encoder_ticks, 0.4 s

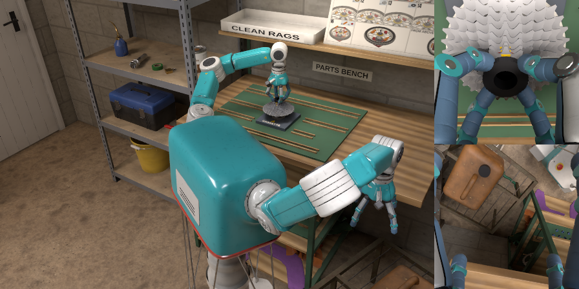R joints 21 140 -7 127 -42 73 115, 294 -384 1002, 0 0 -100, 0 100 0, 126, tips 0 -73 123, 72 0 123, 0 72 123, -72 0 123. L joints 86 78 -60 94 -78 104 -161, 476 382 981, -1 0 -100, -95 30 1, 32, tips 0 22 122, 23 0 122, 0 -24 123, -22 0 123. Torso joints 326. Base. Camera -417 -983 1824, 33 77 -55, 90 -44 -7
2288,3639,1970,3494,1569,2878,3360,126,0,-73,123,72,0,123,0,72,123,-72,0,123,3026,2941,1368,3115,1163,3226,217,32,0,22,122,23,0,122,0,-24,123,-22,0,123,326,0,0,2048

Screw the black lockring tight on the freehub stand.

2287,3639,1972,3494,1569,2878,3360,126,0,-73,123,72,0,123,0,72,123,-72,0,123,3027,2940,1367,3110,1163,3227,248,33,0,24,122,25,0,123,0,-25,123,-24,0,123,326,0,0,2048
